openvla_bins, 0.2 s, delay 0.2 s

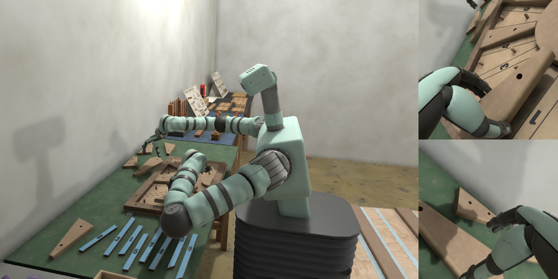R -301 75 1529, -3 95 32, -93 -15 35, 77, tips 13 -6 105, 18 84 106, 4 84 105. L -123 219 1172, -4 95 32, 72 25 -64, 48, tips 13 -8 105, 17 -67 105, 3 -70 106. Base. Camera 638, 4 -95 -32

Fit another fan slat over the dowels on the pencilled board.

128 128 128 128 128 128 245 128 128 128 128 128 128 128 128 128 128 131 129 128 128 128 102 128 126 128 128 130 128 128 129 127 128 128 128
